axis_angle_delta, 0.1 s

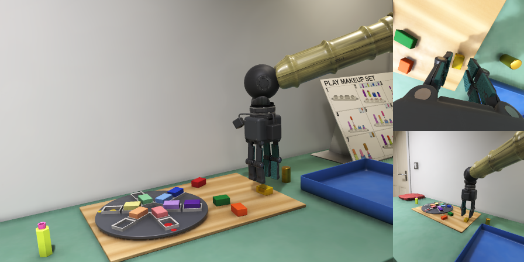R 787 -206 62, -1 0 -100, -6 -100 0, 36. Camera 142 492 371, 78 -59 -20, -61 -79 -5

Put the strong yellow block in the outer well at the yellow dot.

position: 0.0 0.1 -0.4
